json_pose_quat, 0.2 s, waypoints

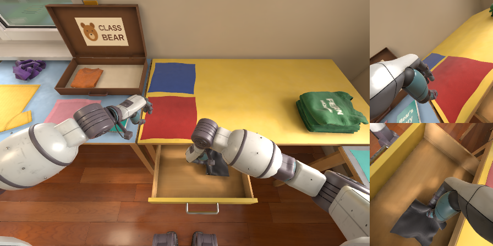R 437 -99 671, 0 -56 -83, 1 83 -56, 0, tips 21 43 153, 30 60 154, 8 59 153. L 586 178 843, 24 -11 -96, -88 39 -26, 30, tips 21 -33 153, 30 -83 155, 6 -83 154. Base. Head 0 58. Camera 193 0 1410, 53 0 -85, 0 -100 0
{"right": {"position": [0.437, -0.099, 0.671], "rotation": [0.002, 0.003, 0.956, -0.292], "gripper": 0.000, "thumb": [0.021, 0.043, 0.153], "index": [0.030, 0.060, 0.154], "middle": [0.008, 0.059, 0.153]}, "left": {"position": [0.586, 0.178, 0.843], "rotation": [0.071, -0.542, 0.830, -0.112], "gripper": 0.030, "thumb": [0.021, -0.033, 0.153], "index": [0.030, -0.083, 0.155], "middle": [0.006, -0.083, 0.154]}, "base": [0.000, 0.000, 0.000], "head": [0.002, 1.012]}

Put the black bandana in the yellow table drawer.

{"right": {"position": [0.437, -0.095, 0.665], "thumb": [0.025, 0.078, 0.139], "index": [0.028, 0.038, 0.143], "middle": [0.007, 0.052, 0.149]}, "left": {"middle": [0.006, -0.084, 0.154]}}
